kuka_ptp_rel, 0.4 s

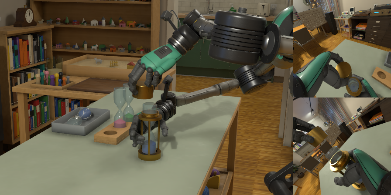R joints 28 53 -38 97 137 -37 -8, 495 -106 82, -21 95 -23, 98 22 0, 64, tips 15 8 124, 21 102 125, 4 72 125, -12 73 122, -28 90 109. L joints 108 9 -91 99 56 -96 135, 518 -96 220, 26 -32 -91, -78 -63 0, 50, tips 15 -14 124, 23 -79 125, 6 -79 125, -10 -43 56, -22 -41 51. Torso joints 215. Base. Camera 522 1044 477, -1 -97 -24, -100 1 1

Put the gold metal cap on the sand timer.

R: PTP_REL {A1 0.06, A2 0.24, A3 0.06, A4 0.36, A5 0.01, A6 0.13, A7 0.21}
R: GRIP(60.5)
R: SET_middle({middle_x 0.0, middle_y -6.2, middle_z 0.0})
R: SET_ring({ring_x 0.0, ring_y -6.2, ring_z 0.0})
L: PTP_REL {A1 0.91, A2 -4.33, A3 -1.32, A4 -3.28, A5 1.86, A6 -1.79, A7 2.04}
L: GRIP(35.3)
SET_torso({t1 -1.4})
